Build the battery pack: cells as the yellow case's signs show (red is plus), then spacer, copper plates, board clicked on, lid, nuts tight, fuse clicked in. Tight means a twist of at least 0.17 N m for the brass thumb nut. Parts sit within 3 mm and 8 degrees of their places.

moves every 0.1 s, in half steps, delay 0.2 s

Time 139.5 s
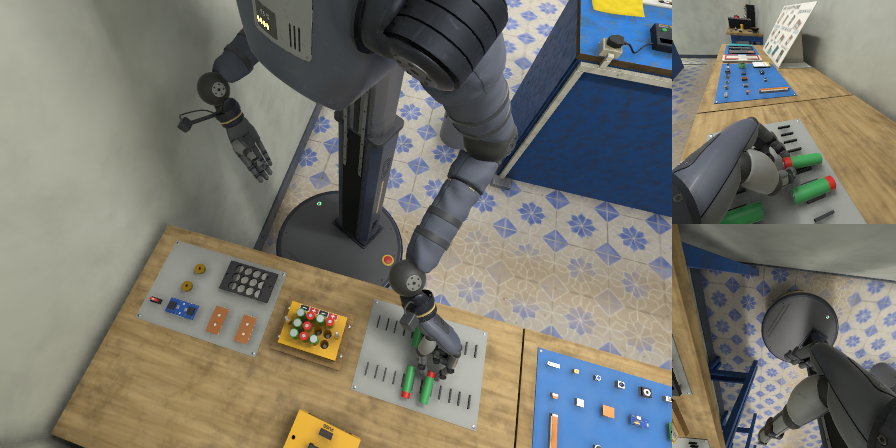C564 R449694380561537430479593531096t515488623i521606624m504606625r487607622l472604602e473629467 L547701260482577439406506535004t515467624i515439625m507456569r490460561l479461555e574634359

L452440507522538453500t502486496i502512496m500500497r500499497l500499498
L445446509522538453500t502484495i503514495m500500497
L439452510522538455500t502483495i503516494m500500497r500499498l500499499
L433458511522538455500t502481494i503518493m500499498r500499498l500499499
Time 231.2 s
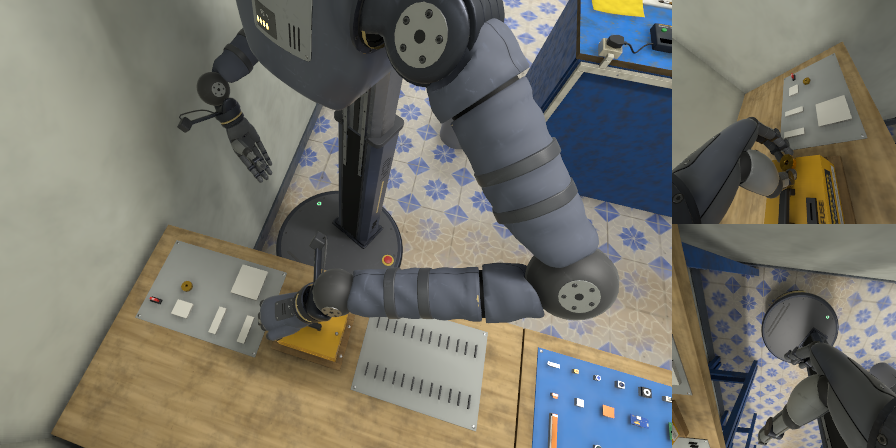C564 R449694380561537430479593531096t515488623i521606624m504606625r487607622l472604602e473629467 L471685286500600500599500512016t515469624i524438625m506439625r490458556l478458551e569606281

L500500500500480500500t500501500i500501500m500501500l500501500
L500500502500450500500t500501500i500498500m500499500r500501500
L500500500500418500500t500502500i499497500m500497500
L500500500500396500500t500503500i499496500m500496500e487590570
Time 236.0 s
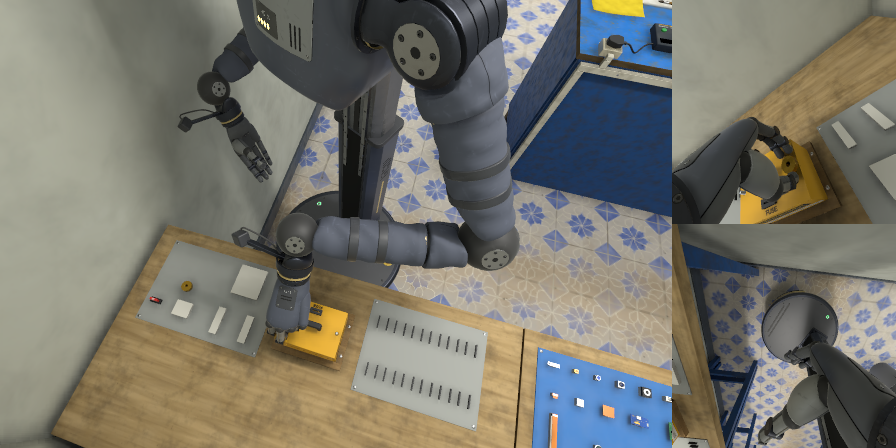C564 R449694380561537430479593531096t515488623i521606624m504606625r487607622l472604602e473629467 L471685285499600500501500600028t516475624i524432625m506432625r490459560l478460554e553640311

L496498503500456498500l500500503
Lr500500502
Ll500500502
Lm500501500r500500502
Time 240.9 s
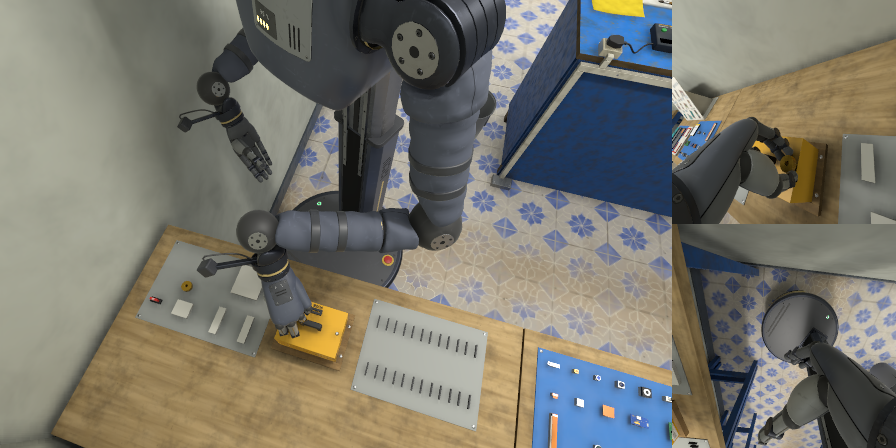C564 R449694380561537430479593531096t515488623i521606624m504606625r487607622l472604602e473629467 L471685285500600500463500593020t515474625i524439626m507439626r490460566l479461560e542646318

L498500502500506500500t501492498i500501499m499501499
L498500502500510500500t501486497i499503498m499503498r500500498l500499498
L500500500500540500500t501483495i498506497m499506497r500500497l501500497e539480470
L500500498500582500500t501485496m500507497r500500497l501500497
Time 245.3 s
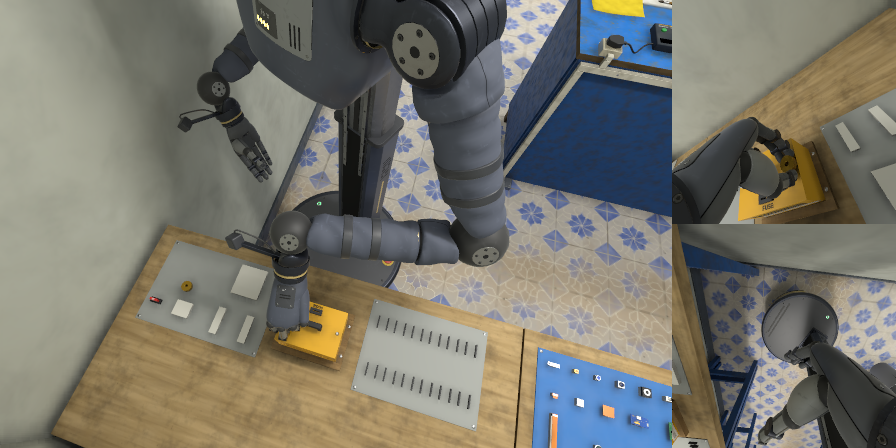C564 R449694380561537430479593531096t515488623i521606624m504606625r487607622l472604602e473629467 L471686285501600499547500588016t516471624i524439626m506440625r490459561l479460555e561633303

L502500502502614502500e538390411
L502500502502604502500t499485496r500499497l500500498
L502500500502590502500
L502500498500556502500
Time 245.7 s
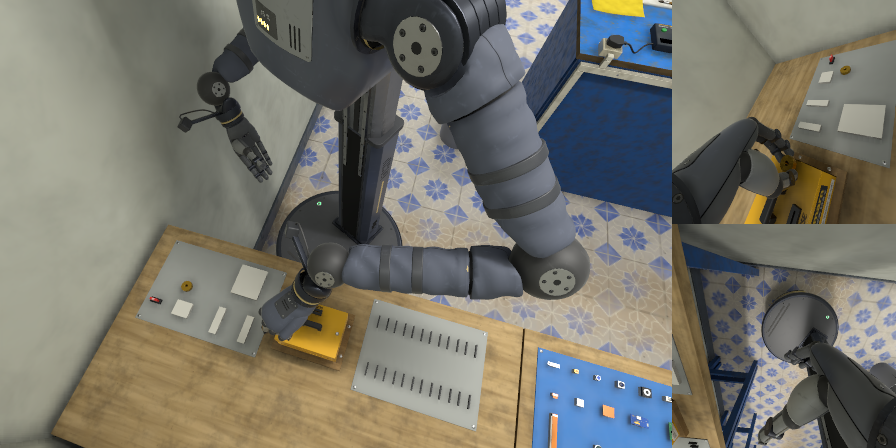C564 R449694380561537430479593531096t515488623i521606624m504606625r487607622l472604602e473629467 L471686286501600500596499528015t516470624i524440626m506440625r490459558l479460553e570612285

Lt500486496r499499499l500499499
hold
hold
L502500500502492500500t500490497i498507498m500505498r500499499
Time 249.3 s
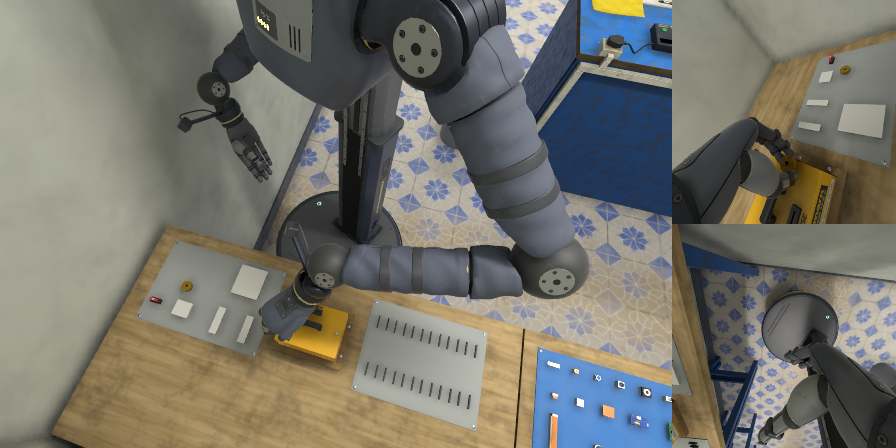C564 R449694380561537430479593531096t515488623i521606624m504606625r487607622l472604602e473629467 L471686286501600500593499536016t515470624i524439626m505440625r490459557l478459552e570612286

L502498498500520502500
hold
L502500498t499487496r499499499l500500499
Lt499490497i499507498m500505498
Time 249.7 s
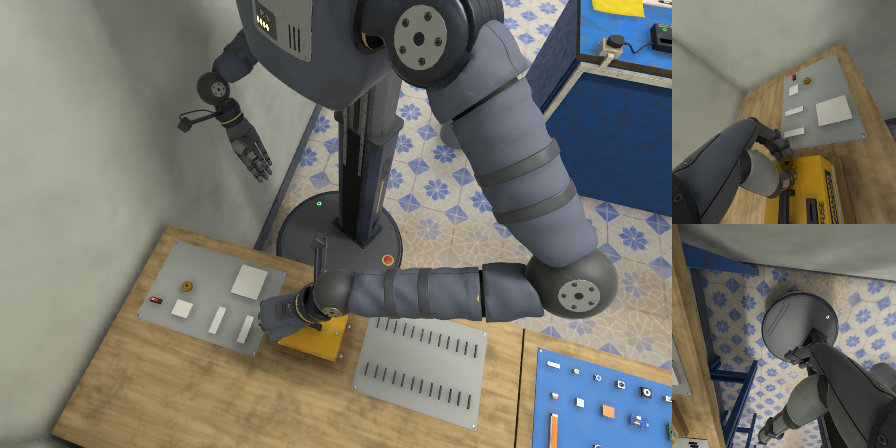C564 R449694380561537430479593531096t515488623i521606624m504606625r487607622l472604602e473629467 L471686285500600500599500512016t516470624i524439626m505440625r490458557l478458551e569606281

L502500500500492498500t500497499i500502499m500502499r500499500l501500500
L502500500500480498500t500501500i500499500m500499500r501501501l500500501
L500500500500448500500t500502500i500498500m500498500e506536531
L500500500500418500500t500503500i499497500m500497500
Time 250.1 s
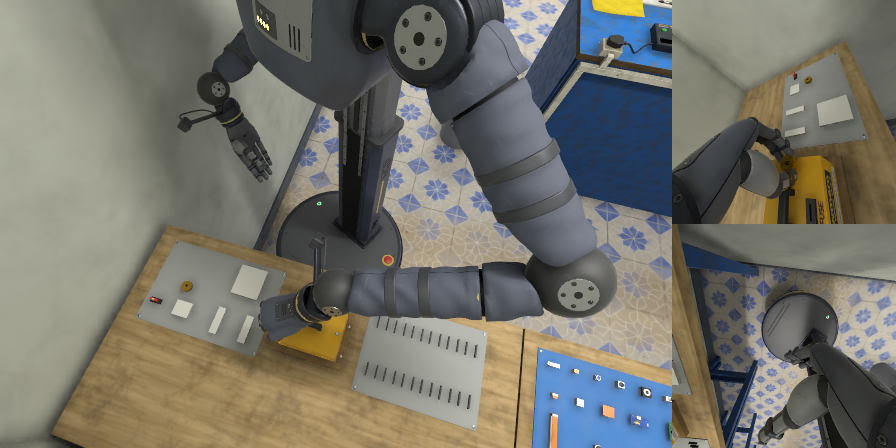C564 R448694380561537430479593531096t515488623i521606624m504606625r487607622l472604602e473629467 L471686285501600500598499518018t516471624i524438626m506438626r490458556l478458551e569608282

L500500500500396500500t500504500i499496500m500496500
L500500500498384500500t500504500i500495500m500494500r500501502l501502502
L498498500498378500500t500501500r499501506l500501502e438610591
L498498500498376498500l501502505
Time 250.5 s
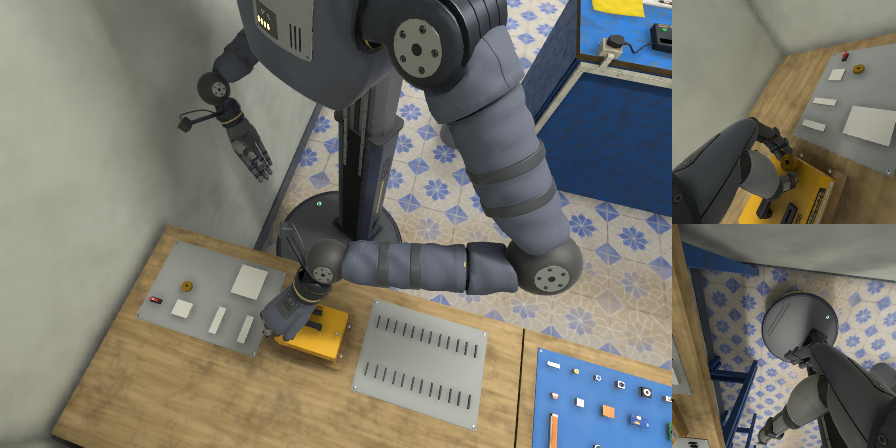C564 R449694380561537430479593531096t515488623i521606624m504606625r487607622l472604602e472629467 L472686285500600501564499577027t515475624i524433626m506433626r491459558l478459552e567624296

L498500500500376498500
L498500502500378498500r500500502l500500503e383572581
L499500504500410498500r500500502l500500502
L496500503500456498500m501500499r500500502
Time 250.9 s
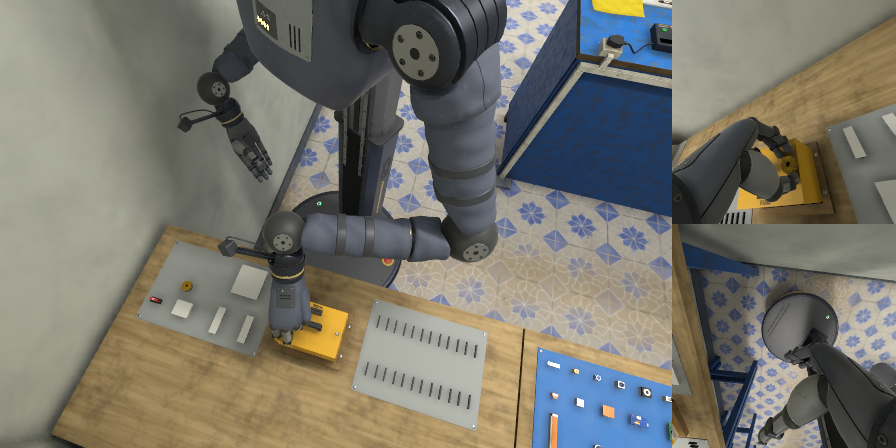C564 R449694380561537430479593531096t515488623i521606624m504606625r487607622l472604602e473629467 L472686285499600500479499598029t515475624i524431626m506431626r490460563l478461557e548643315

Lr500500502l501500502
Li500501500
Li500503499
L498500500500502500500t500496500i500507499m500504500
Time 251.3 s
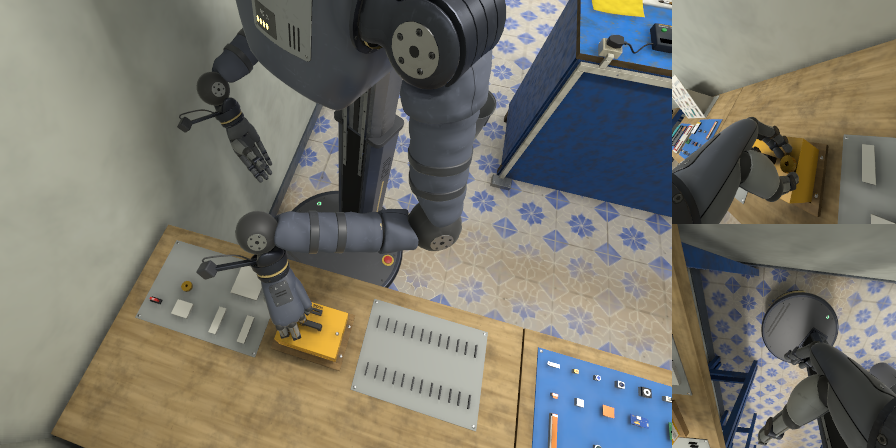C564 R449694380561537430479593531096t515488623i521606624m504606625r487607622l472604602e473629467 L472686285500600500461500592029t515475624i524431626m506431625r490460566l479461559e541646318

Li500506500
L500498500500502500500t500496500m500504500
L502498498500504500500t500501500i500504500m500504500
L502500498500504500500i500506500m500504501
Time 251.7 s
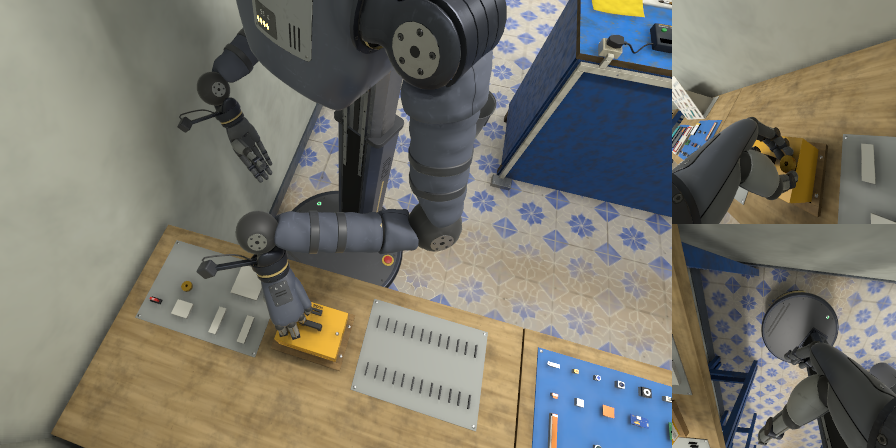C564 R448694380561537430479593531096t515488623i521606624m504606625r487607622l472604602e473629467 L471686285500600500462500593021t515472624i524438626m506435625r490460566l479461560e542646318

L500500500500504500500m500504501
L500500500500506500500i499500500m500505500
L500500502500510500500m500506499
L500500502500538500500t500494499i499505499m500502499
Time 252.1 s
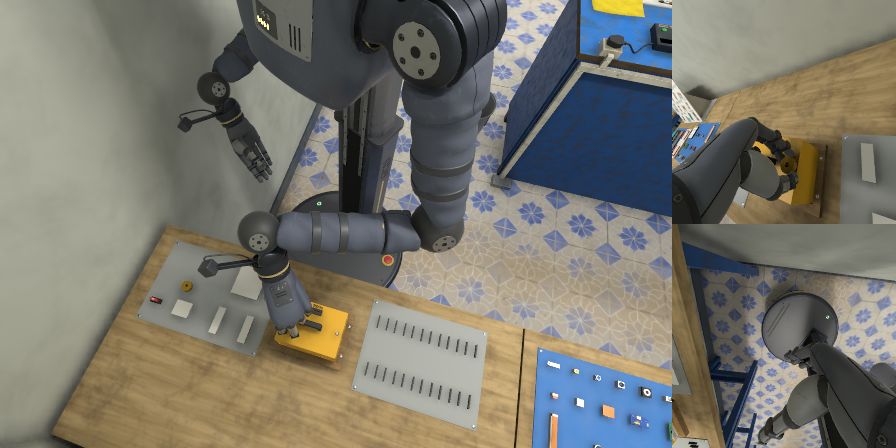C564 R449694380561537430479593531096t515488623i521606624m504606625r487607622l472604602e473629467 L471686285500600500466500594020t515475625i524440626m507440626r490460566l479461560e543645317

L500500500500582500500t500489498i499509498m499503498r500500497l500500498e579458446
L500500500500612500500t500489497m499504497
L500500502502620500500t500489498i499508498m500505498r500500497l501500497
L500500502502622502500t500487497i498509497r500500497e586398406
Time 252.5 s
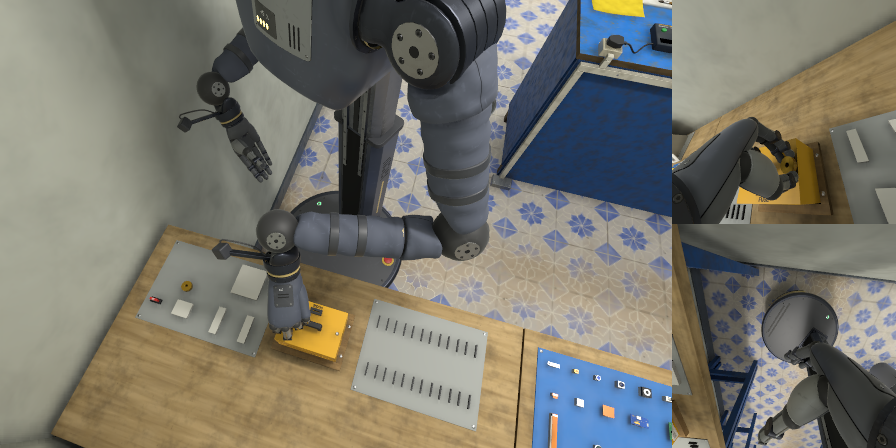C564 R449694380562537430479593531096t515488623i521606624m504606625r487607622l472604602e472629467 L471686285501600500515500599016t516473624i524442626m506441625r490460564l479460558e556637308

L502500502502622502500t500487497m500506498l501500498
L502500502502614502500t500485496i498510496r500500497l500500498
L504502501502602500500i498511496m500507497l500500498
L504500499500590502500r500499497l500500498
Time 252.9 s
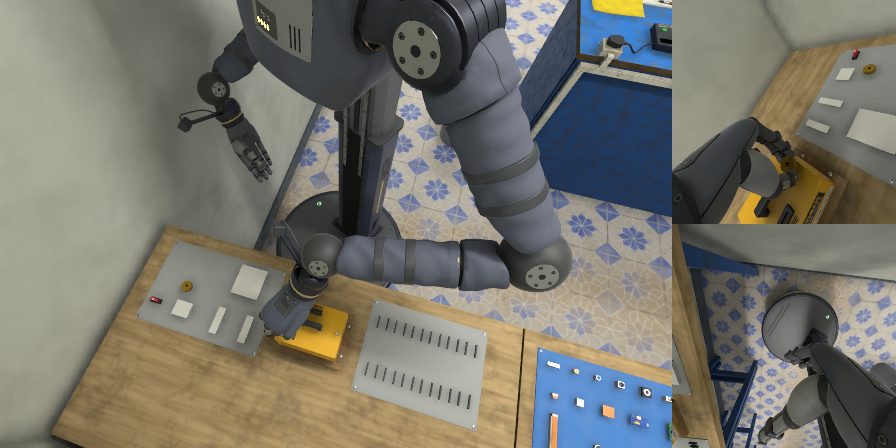C564 R449694380561537430479593531096t515488623i521606624m504606625r487607622l472604602e473629467 L471686285501600500586499552016t516471624i524441626m506440625r490460561l479460555e569617289

L504500497500556502500l500499498
L506500497
Lr500499498l500499498
hold
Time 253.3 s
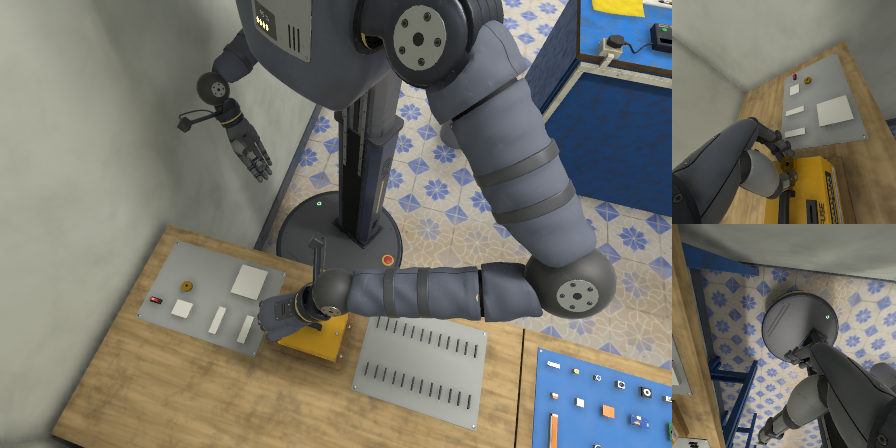C564 R448694380561537430479593531096t515488623i521606624m504606625r487607622l472604602e473629467 L471686285500600500599500512016t516471624i525441626m507440626r490459558l479460553e569606281

L502500500500500500500
Lt500487496r499499499l500499499
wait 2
L504500499500492498500t500489497i498510497m499507497r500499500
L504500499502478498500t500495499i499504499m500503499
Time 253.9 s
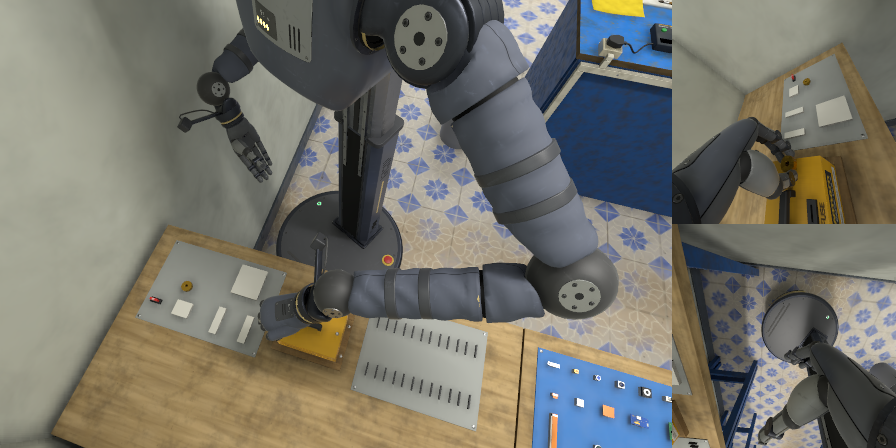C564 R448694380562537430479593531096t515488623i521606624m504606625r487607622l472604602e473629467 L471686286499600500599501511016t516471624i525441626m507440626r490458556l478458551e569606281

L504502499502446498500t500501500i500499500m500499500r500501500
L504502499500416498500t500502500i500498500m500499500r500501500
L502502498498394498500t501503500i500497500m500498500
L502500498498382500500t501504500i499497499m500498499
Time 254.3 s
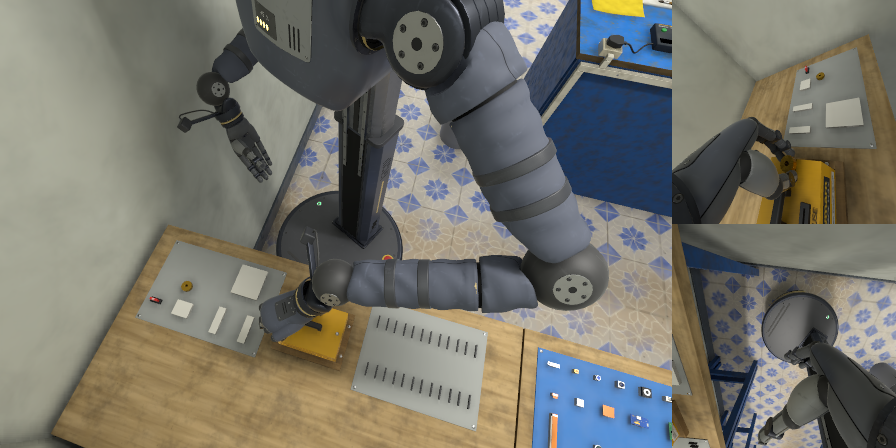C564 R449694380561537430479593531096t515488623i521606624m504606625r487607622l472604602e473629467 L471686286500600501590499544020t515472624i525439627m507437626r490458556l478458551e570614288

L502500498498376500500t500504500i499491499m500494499r500501502l500500502e438608593
L499500496498374498500t500501500i499493499r500501506l500501504
L497500496500374498500m500497500r500501505l501502506
L500500500500374498500t499499500i499500500l501501503e380574586
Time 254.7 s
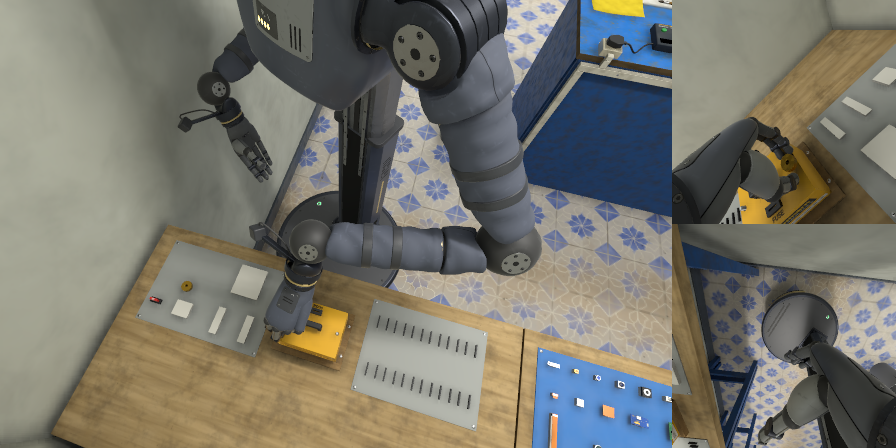C564 R449694380561537430479593531096t515488623i521606624m504606625r487607622l472604602e473629467 L472686285500600500525500597030t516476624i524431626m507432625r490459559l478459553e559636307

L501498504500406498500r500500502l500500502
L501498504498454498500i500501500r500500502l500500502
L502500500i500501500r500500502
Lr500500502
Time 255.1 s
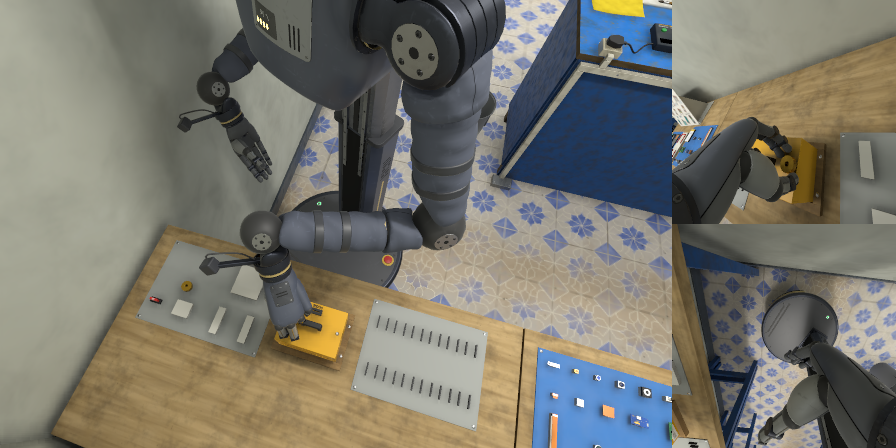C564 R448694380562537430479593531096t515488623i521606624m504606625r487607622l472604602e473629467 L471686285500600500462500593030t515475624i524431626m507431625r490460563l478460557e542646320

Li500502500m499501500r500500503l501501502
Lt500495500i500506500m499505500
Lm500505500
L500500500500502500500t500495500i500506500m500505500
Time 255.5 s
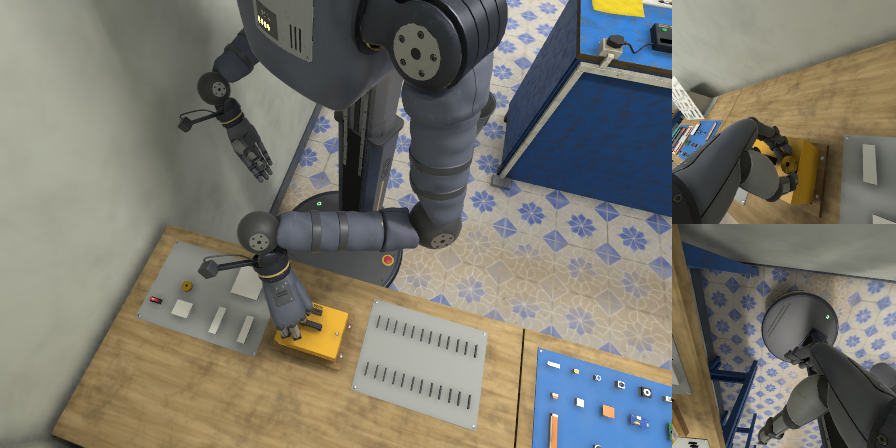C564 R449694380561537430479593531096t515488623i521606624m504606625r487607622l472604602e473629467 L472686285500600500461500592026t515474624i524434626m506433625r490460566l479461559e542646320

Lt500501500i500506500m500505500
L502500498500504500500i500506500m500505500
Li500501500m500505500
L500500500500506500500i500500499m500506500
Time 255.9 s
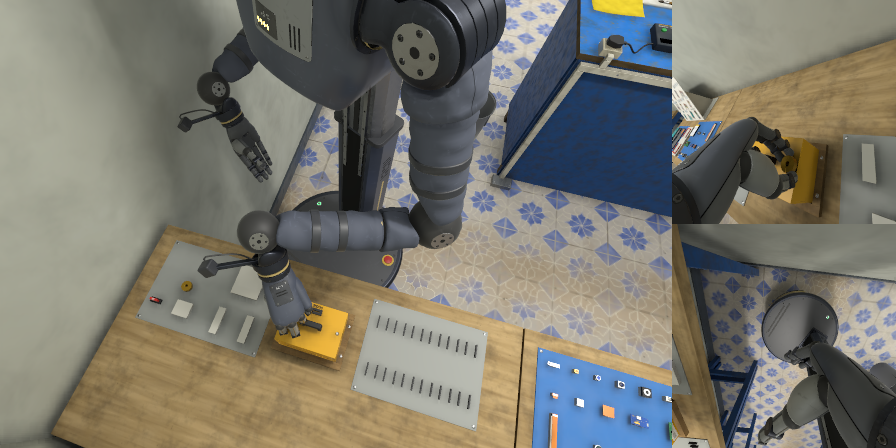C564 R449694380561537430479593531096t515488623i521606624m504606625r487607622l472604602e473629467 L472686285500600500463500593019t515474625i524440626m506440626r490460566l479461560e542646319

L498500502500510500500t501496499i499504499m500501499
L498500502500540500500t501490498i499507498m500503498r500500499l500500499
L500502500502582500500t501487497i499508498m500505497r500500497l500500497e581458444
L500500500502610500500t500489498l501500497
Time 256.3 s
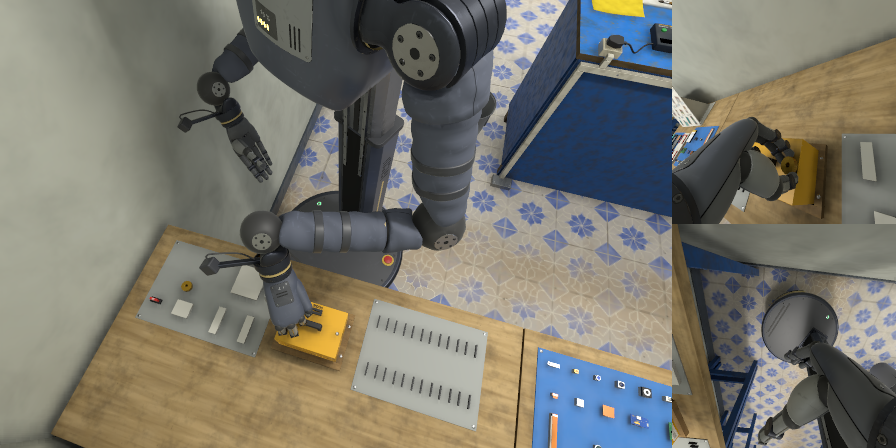C564 R448694380561537430479593531096t515488623i521606624m504606625r487607622l472604602e473629467 L471686285500600500476500597017t515473624i524441626m506441626r490460566l479461559e546645317

L500500500500620502500r500500497
L500500502500622502500t500487497i498508497m499506497r500500497l501499498e588398406
L502500502502622500500t500486496i498509497l500500498
L502500502502614500500t500486496m500507497r500500497l500500498
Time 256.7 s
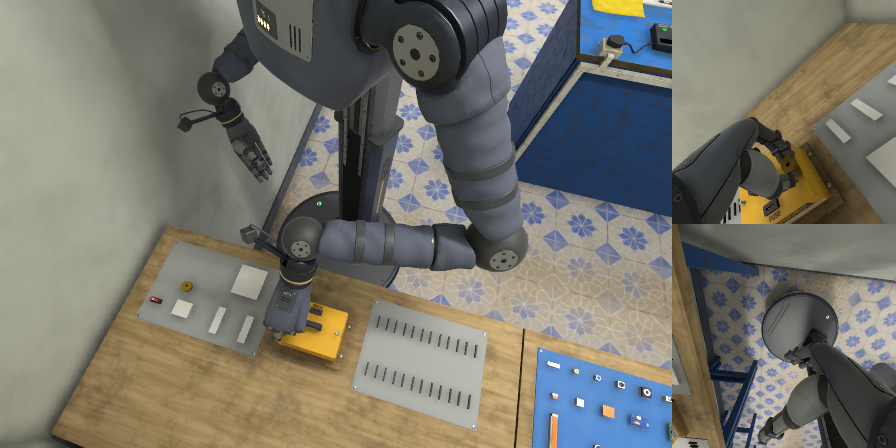C564 R449694380561537430479593531096t515488623i521606624m504606625r487607622l472604602e472629467 L471686285500600500556500583016t516472624i525441626m506441625r490460562l479461556e566628299

L504502501502602502500i498510497l500500498
L504500499502588502500r500499497l500499498
L504500497500554502500l500499498
L504500497500520500500
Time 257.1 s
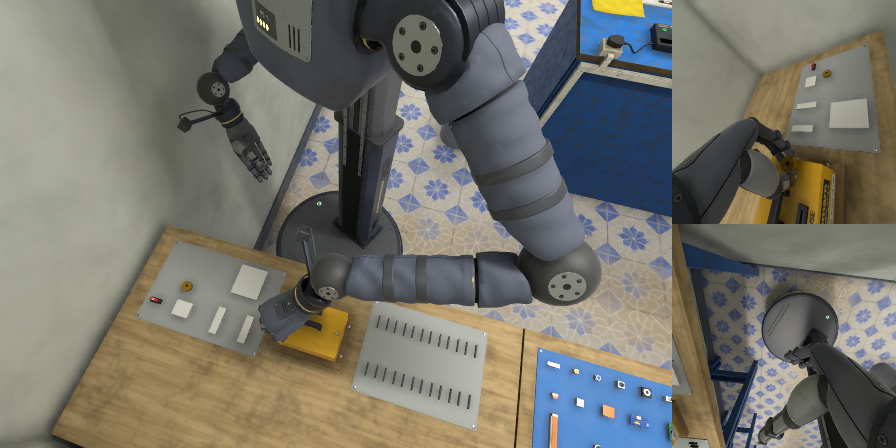C564 R448694380561537430479593531096t515488623i521606624m504606625r487607622l472604602e473629467 L471686286501600500598499521015t516471624i525440626m507440626r490460559l479460553e570609283

Li497511496m499508496r500499498l500499499
hold
L502500500500500500500
Lt500488497r499499499l500499499
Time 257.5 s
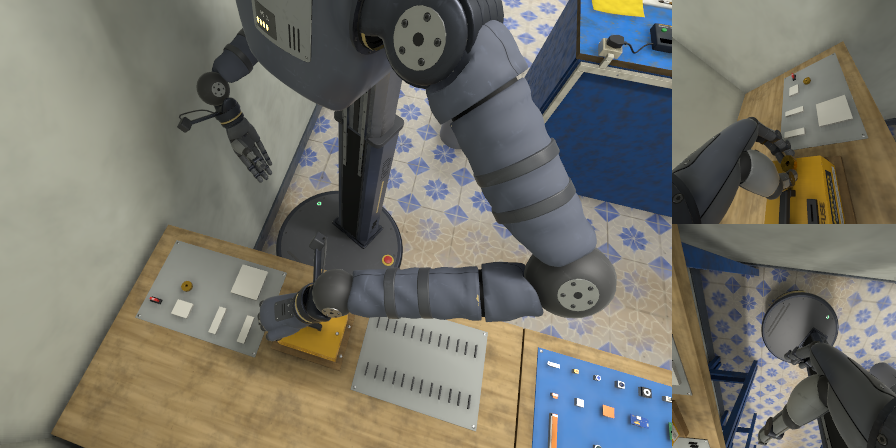C564 R448694380561537430479593531096t515488623i521606624m504606625r487607622l472604602e473629467 L471686286500600500599500512015t515471624i524440626m506441625r490458556l478459552e569607282

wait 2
L504500499500492498500t500489497i498510497m500507497r500499500
L504502499500478498500t500495499i499504499m500503499
L504502499500448498500t500501500i500499500m500499500r500501500
L504502499500416500500t500502500i500498500m500499500r500501500
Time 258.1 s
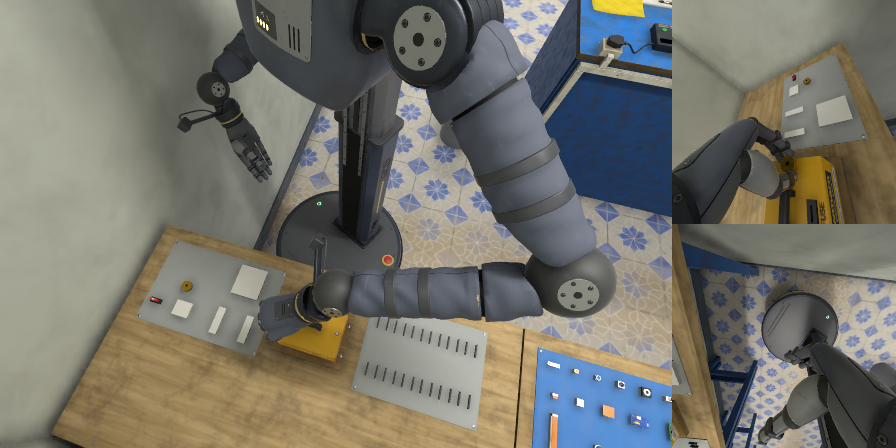C564 R448694380562537430479593531096t515488623i521606624m504606625r487607622l472604602e473629467 L471686286500600500599500515016t515471624i524440626m506440626r490457556l478458551e570608283

L504502497500394500500t501503500i500497500m500498500
L501500496500382500500t501504500i499497499m500498499
L499500496498376498500t500504500i499492499m500494499r500501502l500500502e435610596
L500500498498374498500t500501500i499493499r500501506l501502505
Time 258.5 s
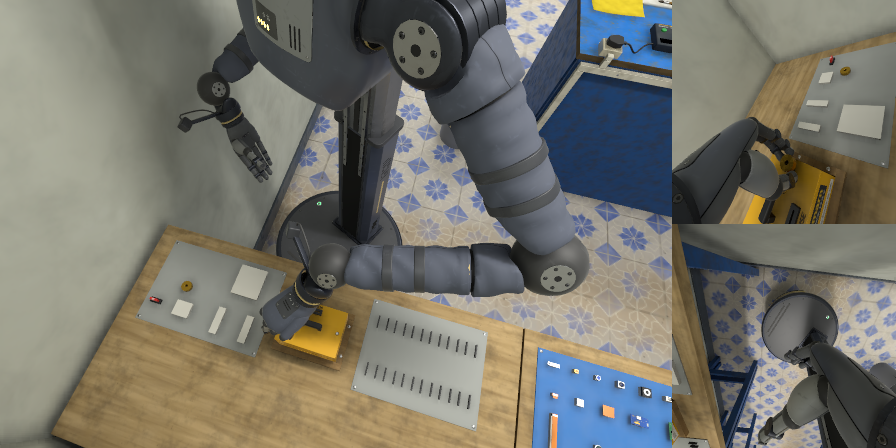C564 R449694380561537430479593531096t515488623i521606624m504606625r487607622l472604602e473629467 L472686286500600501572499569022t515474624i525436627m506437626r490458556l478458551e568626298

L500498498498374498500t500499500i500497500r500501505l501504505e390590594
L500500500500374498500m500499500l500501503
L500498500500404498500r500500502l500500503
L500500502500452498500r500500502
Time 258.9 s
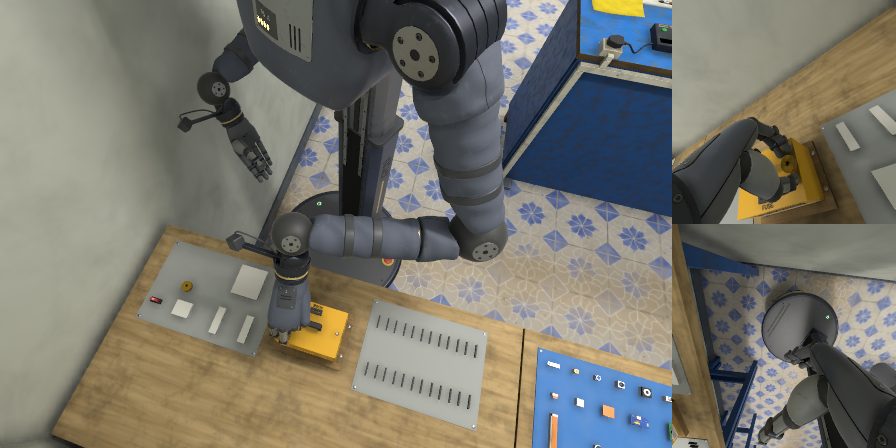C564 R449694380561537430479593531096t515488623i521606624m504606625r487607622l472604602e473629467 L471686285499600501481499598029t515475624i524431626m506431625r490460561l478461556e548644318

Lr500500502
Lr500500502l500500501
Li500502500m500501500r500500503l501501502
Lt500495500i500506500m500505500
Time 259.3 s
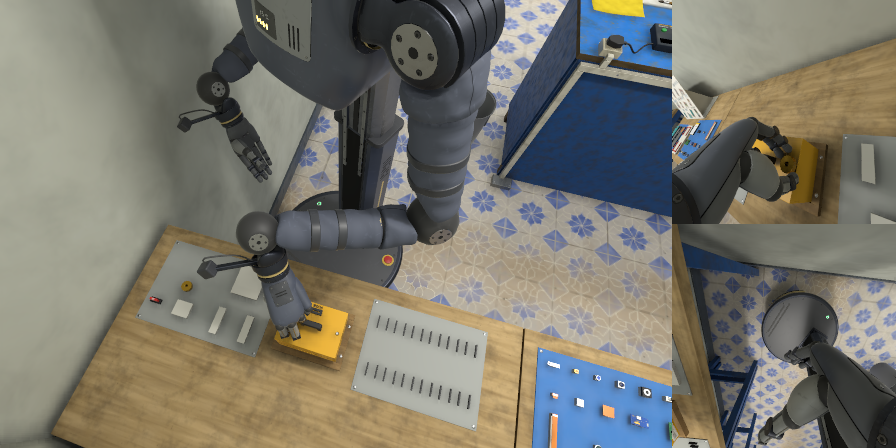C564 R449694380561537430479593531096t515488623i521606624m504606625r487607622l472604602e473629467 L472686285500600500461500592029t515475624i524431626m506431625r490460564l478460558e541647322

L498498500500502500500i500506500m500505500
Lt499500500i500506500m500505500
L502500500498502500500t500502500i500506500m500505500
L502500500500504500500i500506500m500505500
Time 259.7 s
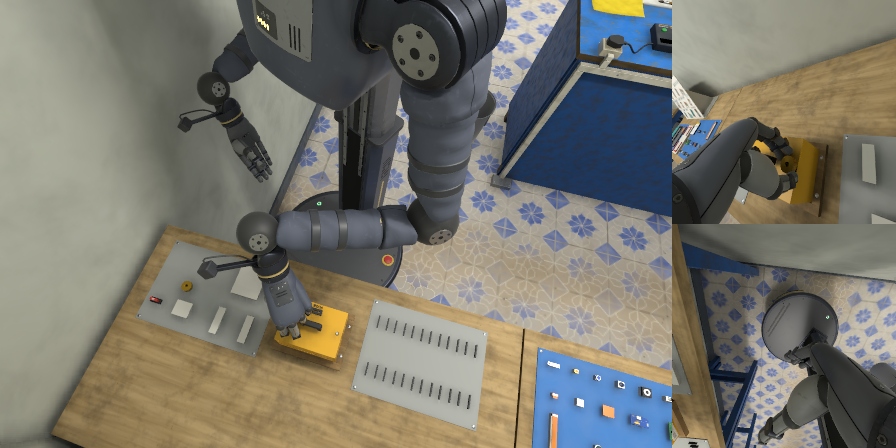C564 R448694380561537430479593531096t515488623i521606624m504606625r487607622l472604602e473629467 L471686285500600500462500592022t515473625i524437626m506436625r490460566l479461560e541647321

L500500500500504500500i500503500m500505500
L500500500500506500500i500501499m500506500e506496489
L500500502500510500500t500496499i499504498m500501499
L498500500500538500500t501491498i499507498m500503498r500500498l500500498
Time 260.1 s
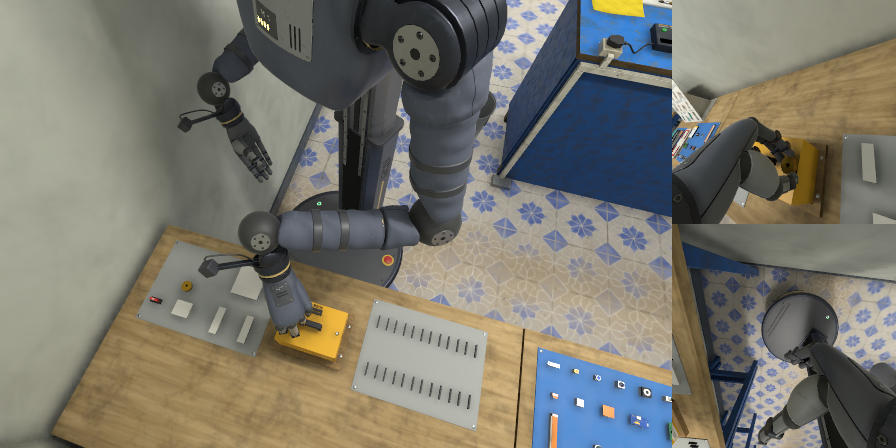C564 R449694380561537430479593531096t515488623i521606624m504606625r487607622l472604602e473629467 L472686285500600500465500594019t515475625i524441626m506441626r490460566l479461560e542646320

L498502500500582500500t501488497i499508498m500504497r500500497
L500500500500612500500t501488498m500505498r500500497l501500497e605434421
L502500502500620500500i498507498r500500497
L502500502502620500500t500487497i498508497m499506497r500500497l501499497
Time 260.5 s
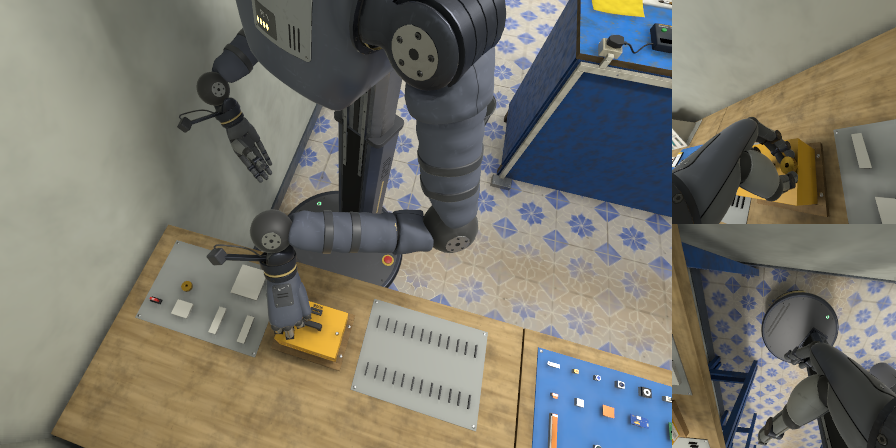C564 R448694380562537430479593531096t515488623i521606624m504606625r487607622l472604602e472629467 L471686285500600500505500600016t515473624i525442626m507441625r490460564l479461558e556639310

L500500502502620500500t500486496i497510496r500500497e567390402
L502500502502614502500t499487496r500500497l500500498
L504502501502604502500r500499497l500500498
L504500499502590502500m500507497l500500498
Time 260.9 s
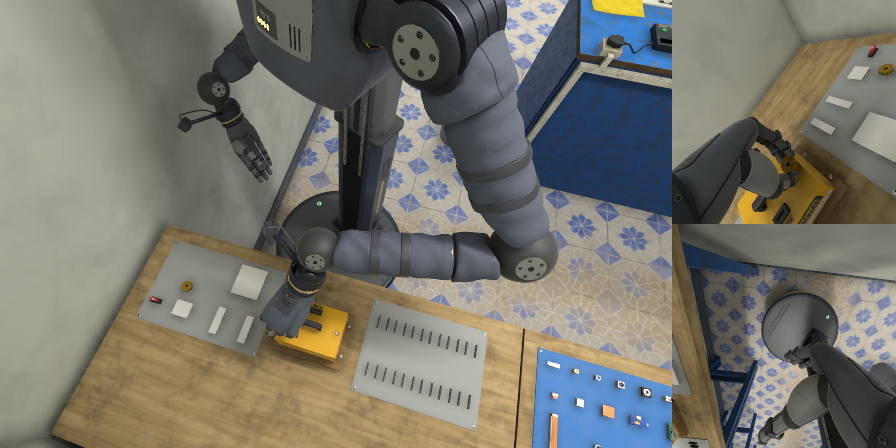C564 R448694380561537430479593531096t515488623i521606624m504606625r487607622l472604602e473629467 L471686285501600499580499560015t516472624i524441626m506441625r490460560l479460555e570618291

L506500497500554500500
Li498512496r500499498l500499498
L504500497500502500500
hold
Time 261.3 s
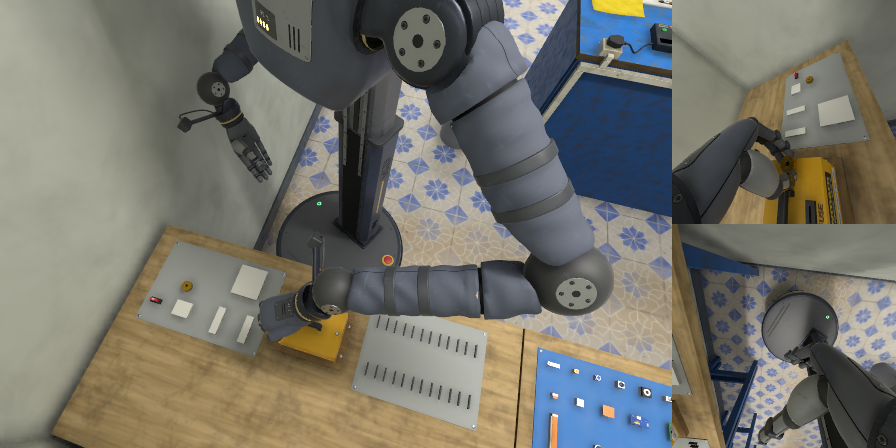C564 R448694380561537430479593531096t515488623i521606624m504606625r487607622l472604602e473629467 L471686285500600500599500512016t515471624i524440626m506441625r490459558l479460553e569607282

Lr499499499l500499499
L502500500500500500500
hold
hold
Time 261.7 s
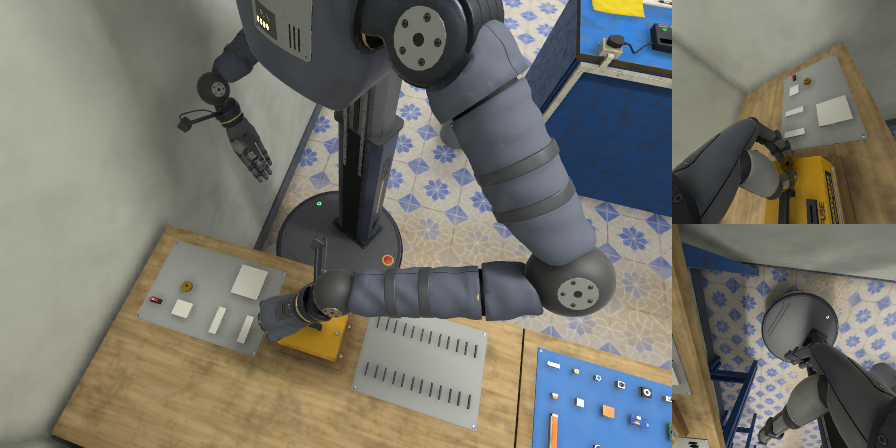C564 R448694380561537430479593531096t515488623i521606624m504606625r487607622l472604602e473629467 L471686285500600500599501512016t515471624i524441626m506441625r490458556l478459551e569607282

hold
L504500499500492498500t500490498i498510497m500506498
L504500499502478498500t500496499i499504499m500503499
L504502499502448498500t500501500i500499500m500500499
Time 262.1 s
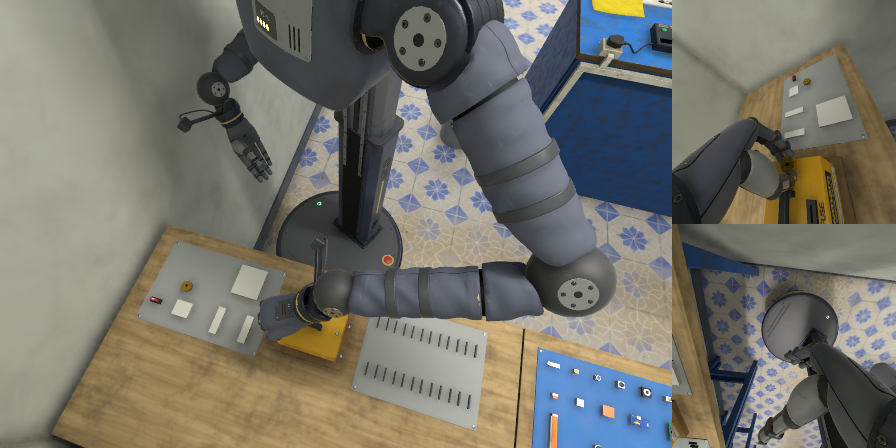C564 R448694380562537430479593531096t515488623i521606624m504606625r487607622l472604602e473629467 L471686286499600500599501512016t515471624i524441626m506441625r490458556l478459551e570608282

L504502499500416498500t501502500i500498500m500499500
L504502497498394498500t501503500i500497500m500498500
L502500498498382498500t500504500i500497500m500497500
L501500496498374500500i500492499m500494499r500500503l500501503e435610598
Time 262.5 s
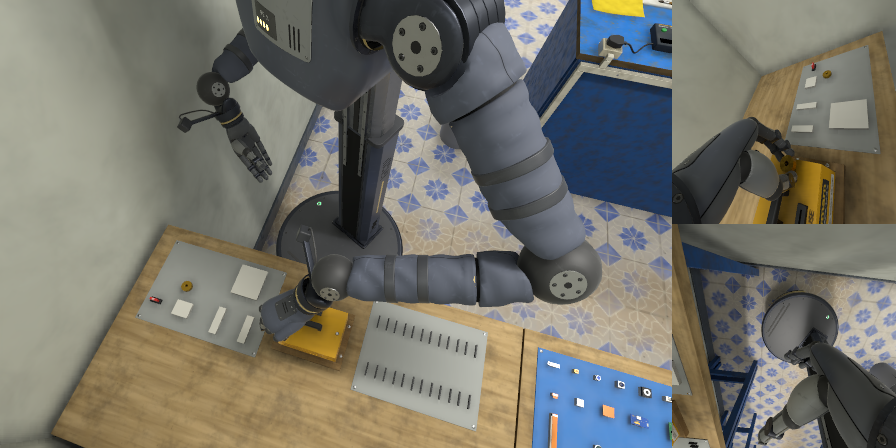C564 R449694380561537430479593531096t515488623i521606624m504606625r487607622l472604602e473629467 L471686286500600501585500552020t515473624i525438626m506437626r490458556l478459551e570620294

L499500496498372500500t500501500i499493499r500501504
L500500498498374498500t500499500i499496499r500502507l501502506
L500500500500374498500i499500500m500499500l501501503e376570587
L500498502500406498500r500500504l500500503
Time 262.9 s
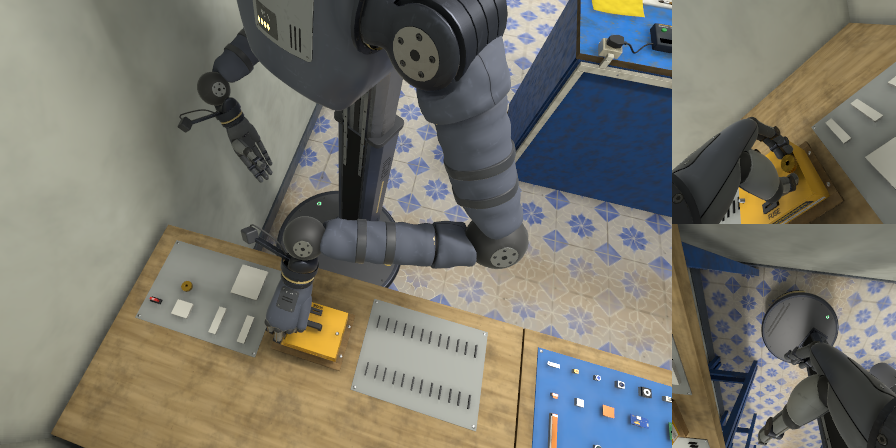C564 R449694380561537430479593531096t515488623i521606624m504606625r487607622l472604602e473629467 L471686285499600500514500599030t515476624i524431626m506431625r490458559l478460554e554641314

L500498502500454498500r500500502l500500502
L502500500500486498500r500500502
Ll501500502
Li500502500m500501500r500500501
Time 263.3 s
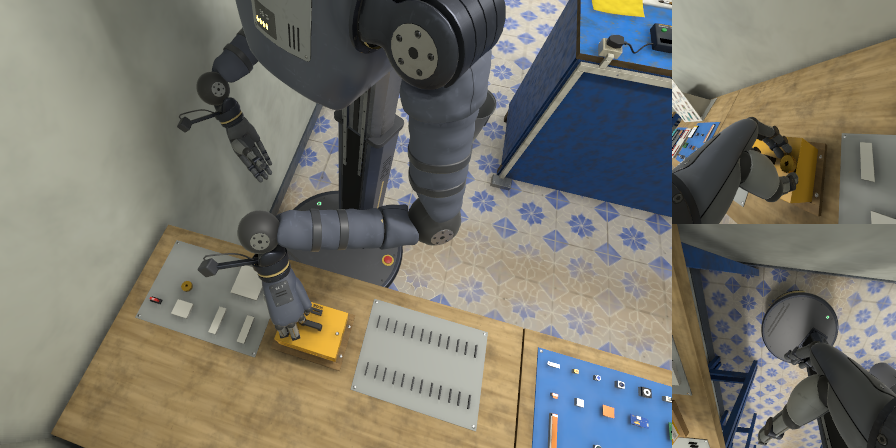C564 R448694380562537430479593531096t515488623i521606624m504606625r487607622l472604602e473629467 L471686285500600500462500592029t515475624i523431626m506431625r490459564l478461558e541647322

Lt500496500i500506500m500505500r500500501
hold
L500500500500502500500t500496500i500506500m500505500
L502500498500504500500t500501500i500506500m500505500
